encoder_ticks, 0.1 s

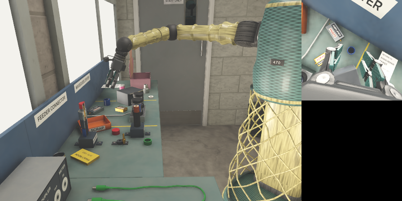R joints 108 85 67 102 72 68 48, 700 -684 129, 36 -19 -91, -46 -89 0, 60. Torso joints 689. Base. Camera 1304 413 449, -60 -73 -33, -77 64 -3
3275,3017,2810,3209,2870,2820,2597,60,689,0,0,2048

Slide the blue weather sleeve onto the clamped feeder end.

3265,3008,2799,3198,2866,2801,2608,59,689,0,0,2048
